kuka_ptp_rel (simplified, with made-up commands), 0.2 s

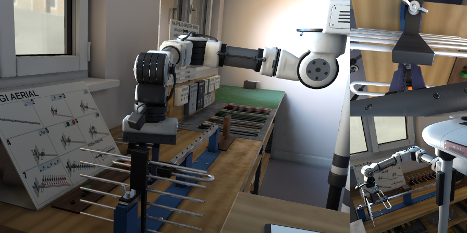R joints -3 95 -95 98 -86 84 -6, 561 414 130, -1 0 -100, 95 30 0, 11. Torso joints 600. Base. Camera 282 1065 410, 32 -92 -21, -94 -34 6

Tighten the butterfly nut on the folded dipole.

PTP_REL {A1 -0.28, A2 0.67, A3 -0.63, A4 -0.35, A5 0.78, A6 -0.38, A7 24.84}
GRIP(0.3)
